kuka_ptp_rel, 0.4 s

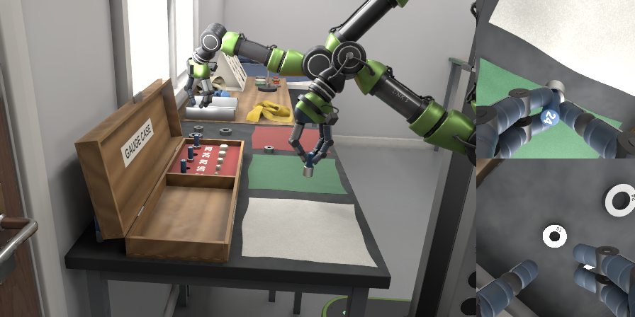R joints 7 34 73 -19 -72 -151, 713 -327 108, 0 1 -100, -82 58 0, 30, tips 0 -24 146, 12 23 147, -12 23 147. L joints -21 -17 137 -25 -88 -145, 375 158 108, 1 0 -100, 94 34 1, 3, tips 0 10 144, 12 -11 146, -12 -9 146. Torso joints 678. Base. Camera 497 1101 464, 5 -93 -36, -100 -6 3

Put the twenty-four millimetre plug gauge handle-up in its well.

R: PTP_REL {A1 0.00, A2 -0.05, A3 0.11, A4 0.00, A5 -0.04, A6 -0.02}
R: GRIP(29.3)
L: PTP_REL {A1 -2.13, A2 10.54, A3 -8.87, A4 -0.87, A5 -3.17, A6 1.27}
L: GRIP(0.0)
